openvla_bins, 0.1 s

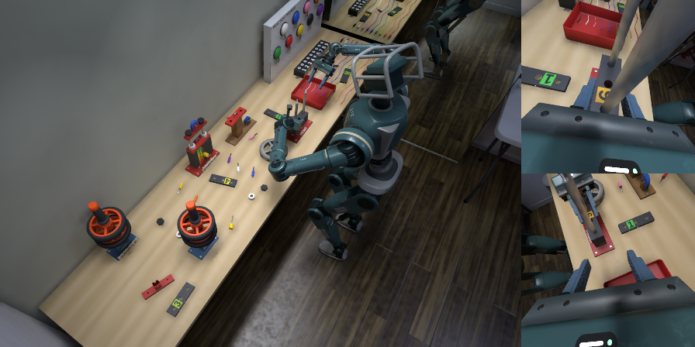R 300 -496 1985, -47 83 32, -72 -56 41, 66. L 204 -295 1969, 47 -27 84, 84 43 -33, 44. Base. Camera 1521, -1 -59 -81

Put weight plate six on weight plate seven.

128 128 128 128 128 128 153 128 128 128 127 128 128 143 128 128 128
